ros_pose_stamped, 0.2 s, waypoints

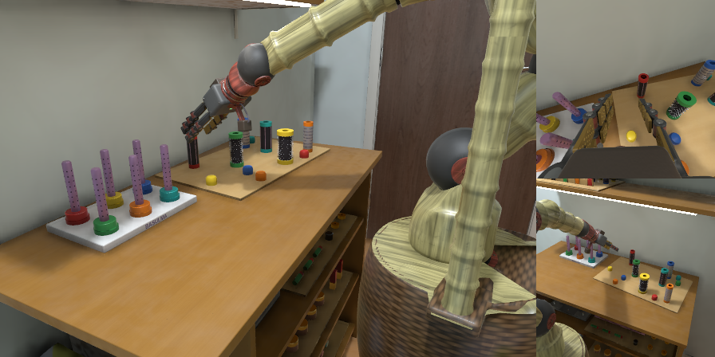R 629 114 153, 78 -11 -61, -14 -99 -1, 52. Camera -101 790 390, 57 -74 -36, -80 -60 -1
pose: {position: {x: 0.6287, y: 0.1143, z: 0.1534}, orientation: {x: 0.896, y: -0.066, z: 0.439, w: 0.028}}
gripper: {position: 0.0517}

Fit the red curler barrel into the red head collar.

pose: {position: {x: 0.6734, y: 0.0802, z: 0.1518}, orientation: {x: 0.873, y: -0.122, z: 0.468, w: 0.066}}
